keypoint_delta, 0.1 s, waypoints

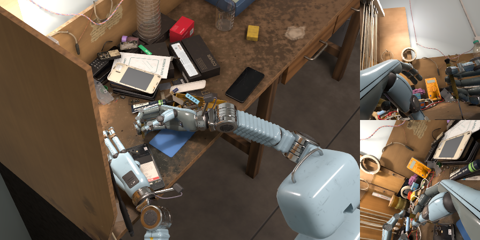R -104 1287 973, -70 -11 -71, -70 31 64, 4, tips 17 76 127, 24 94 124, 7 100 128, -11 108 123, -28 111 106. L -161 1323 919, -10 60 80, 60 68 -43, 108, tips 15 -30 126, 25 -155 128, 6 -155 127, -9 -63 72, -21 -61 62. Camera 2145, 0 79 61, 100 0 0

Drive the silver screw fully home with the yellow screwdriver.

R466499528567501461566499445t502507498i499492497m501500500r500499500l500499500 L500502500498499501499498500t499502500r500500500l501500500
